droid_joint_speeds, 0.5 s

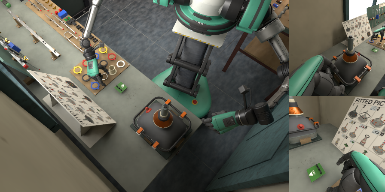R joints 40 83 -64 87 142 -39 -42, 441 -380 71, -13 48 -87, 96 29 1, 44, tips 15 6 125, 15 87 126, 7 43 74, -10 40 66, -21 39 59. L joints 58 55 -39 92 101 -75 -4, 512 197 265, -30 -37 -88, -78 62 1, 21, tips 15 -21 125, 15 -72 125, 6 -43 74, -10 -40 66, -21 -39 60. Torso joints 266. Base. Camera 932 95 1152, -40 -19 -90, -42 91 0

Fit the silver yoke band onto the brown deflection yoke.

[-0.18, 0.03, 0.00, -0.22, 0.33, -0.11, -0.43, 0.54, 0.000, 0.000, 0.000, 0.000, 0.000, 0.000, 0.000, 0.000, 0.000, 0.000, 0.000, 0.000, 0.000, 0.000, 0.000, 0.00, 0.00, 0.00, 0.00, 0.00, 0.00, 0.00, 0.78, 0.000, 0.000, 0.000, 0.000, 0.000, 0.000, 0.000, 0.000, 0.000, 0.000, 0.000, 0.000, 0.000, 0.000, 0.000, 0.000, 0.000, 0.000, 0.000]
